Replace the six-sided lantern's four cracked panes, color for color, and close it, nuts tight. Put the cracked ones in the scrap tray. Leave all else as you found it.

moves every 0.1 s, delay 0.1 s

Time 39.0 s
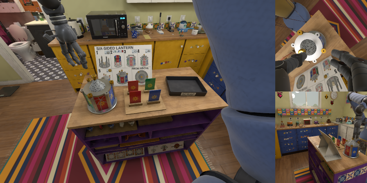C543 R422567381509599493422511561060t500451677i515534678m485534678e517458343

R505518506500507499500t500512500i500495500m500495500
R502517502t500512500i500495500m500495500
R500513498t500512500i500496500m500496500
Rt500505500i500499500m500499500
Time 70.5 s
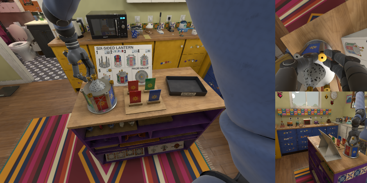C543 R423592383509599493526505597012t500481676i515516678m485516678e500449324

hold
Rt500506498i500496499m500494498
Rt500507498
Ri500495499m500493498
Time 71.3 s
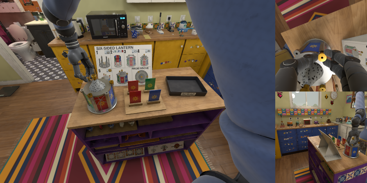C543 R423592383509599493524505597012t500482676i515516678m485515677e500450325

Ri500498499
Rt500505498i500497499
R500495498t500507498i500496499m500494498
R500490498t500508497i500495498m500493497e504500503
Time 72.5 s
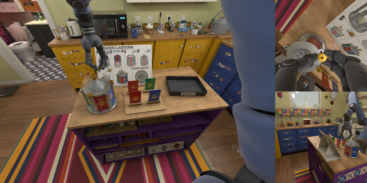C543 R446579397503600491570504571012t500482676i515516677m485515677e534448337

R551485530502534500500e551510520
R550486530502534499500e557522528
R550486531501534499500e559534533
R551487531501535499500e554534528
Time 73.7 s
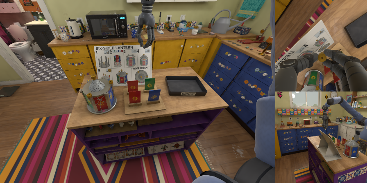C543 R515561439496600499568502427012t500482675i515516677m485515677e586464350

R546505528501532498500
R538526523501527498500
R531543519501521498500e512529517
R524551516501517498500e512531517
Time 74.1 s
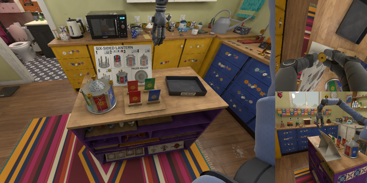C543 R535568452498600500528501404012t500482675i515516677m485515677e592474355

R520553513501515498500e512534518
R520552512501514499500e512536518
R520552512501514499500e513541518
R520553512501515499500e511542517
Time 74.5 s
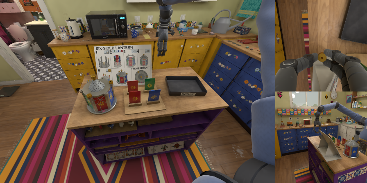C543 R545592458500600500505500400012t500482675i515516677m485515677e598489362

R520554512500514500500e508541516
R519551511500513500500e505537514
R516543509501511499500
R508533504501506499500
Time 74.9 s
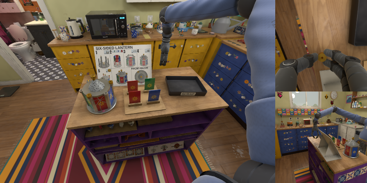C543 R554616463501600499483499401012t500482675i515516677m485515677e601504367

R502524500501502500500
R500516499
R499512499501500500500
R499510499
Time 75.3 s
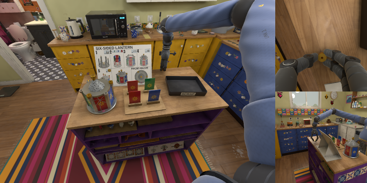C543 R556627464501600500479500402012t500482675i515516677m485515677e602509369

R499507499
R499502499
hold
hold
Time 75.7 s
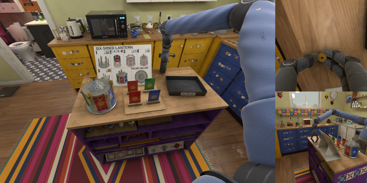C543 R556630465501600500479501402012t500482675i515516677m485515677e602510369

Rm500492497
R499499499t500506498i500496499m500493498
Rt500502499i500498499m500497499
Rt500499500i500501500m500501500
Rt500498500i500502500m500502500
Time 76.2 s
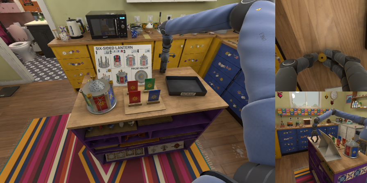C543 R556630465501600500479501402013t500480676i515517677m485516677e602511369

Rt500497500i500504500m500504500
Rt500496500i500505500m500505500
Rt500491500i500510500m500511500
Rt500490501i500509501m500513501
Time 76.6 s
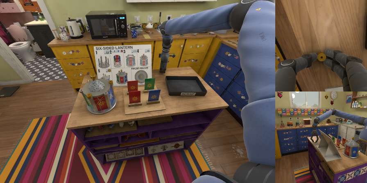C543 R556630465501600500479501402024t500475676i515522677m485521677e602511369

Ri500509501m500512501
Rt500498500i500506501m500509501
Rt500501500i500505501
Rt500502500
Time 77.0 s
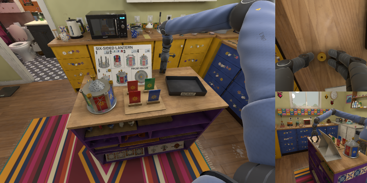C543 R556630465501600500479500402039t500470676i515530678m485532677e602511369

Rm500502501
Rm500500501
R500498498i500501500m500499501
R500493498i500501500m500499501
R499486499i500498500m500498501
R499479499m500497500
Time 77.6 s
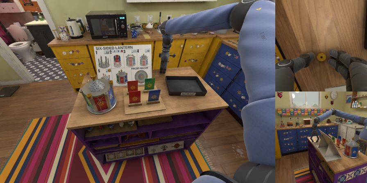C543 R556629464501600500479500402038t500471676i515531678m485531679e603509369

R498473498i500497500
R493463493500504500500m500498499e494482496
R487454487500509499500i500499500
R482446483499511499500
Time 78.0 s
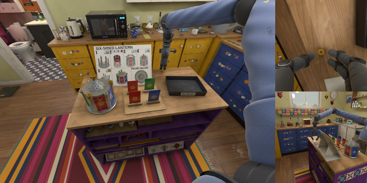C543 R554615463501600501475501403035t500471676i515528678m485529678e602500365

R479443481499512500500
R478441480499513500500e484464489
R479441479498514499500e476456486
R476441479498515499500e475459486
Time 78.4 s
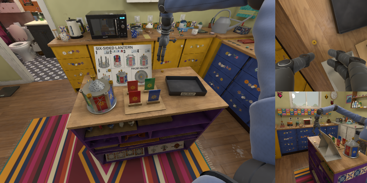C543 R545590455502600500457501410035t500471676i515528678m485528678e598484359

R473446476499516500500e475459484
R467465469498521500500e482473488
R458485461498527499500e491492497
R453498458498530499500e496504504
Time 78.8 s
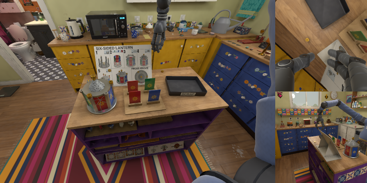C543 R532572443502600498432500427035t500471676i515528678m485528678e593471353

R452501457497531500500e497507506
R452502456497531501500e497509507
R451502455498531501500e497510508
R451502455498531501500e496511509
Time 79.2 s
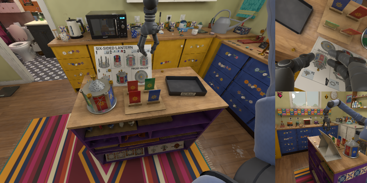C543 R511572424501600495406500466035t500471676i515528678m485528678e592473355

R451502455497531502500e494512510
R451503455497531502500e493513511
R452503455498531502500e491513511
R452502456498531502500e489513511
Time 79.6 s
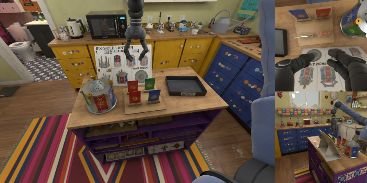C543 R490574405498600494401499514035t500471676i515528678m485528678e588476358

R452502456498530502500e487514512
R451502455498531502500e484513513
R452503456498530503500e481511511
R462511464499524502500e483503505
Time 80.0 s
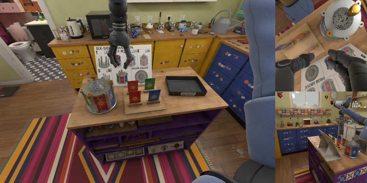C543 R469575385493600495418497558035t500471676i515528678m485528678e580480362

R473519475499517502500e485494499
R485521486499509502500e492493498
R495520495e498502502
R499513499e503507504
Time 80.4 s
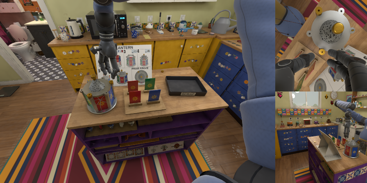C543 R460583377491600496433497574035t500471676i515528678m485528678e575477362

hold
R499499499
hold
hold
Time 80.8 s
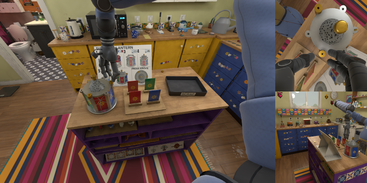C543 R460585377490599496433497574035t500471676i515528678m485528678e575478362

hold
R499502499500503500500i500499500
R499504499499506500500t500507498i500495499m500495499
R499505499499508500500t500503500i500497500m500497500
R499506500500508499500t500506499i500495499m500495499
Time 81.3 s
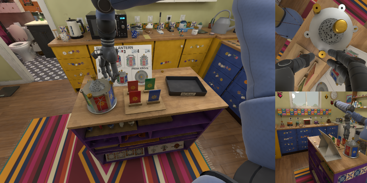C543 R460587377490599495437497578029t500474676i515526678m485526677e575480363

R498508499500508499500t500513496i500489497m500489497
R498510499499507500500t500501500i500498500m500499500
R499511499499504500500t500495502i500504501m500503501
R500511499t500492503i500506502
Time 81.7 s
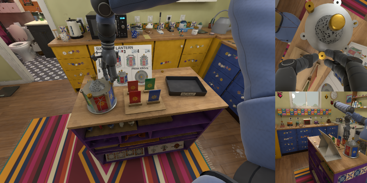C543 R460591377490599495446499584017t500480674i515520677m485520676e575483366

R499507499m500503501
R499501499
hold
hold
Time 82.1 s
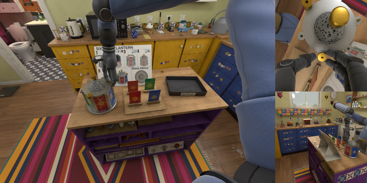C543 R460594377490599495447499585027t500475677i515524678m485524678e574484366

Rt500504500i500496500m500496500
Rt500505500i500495500
Rt500505500i500495500m500496500
Rt500504500i500496500m500496500
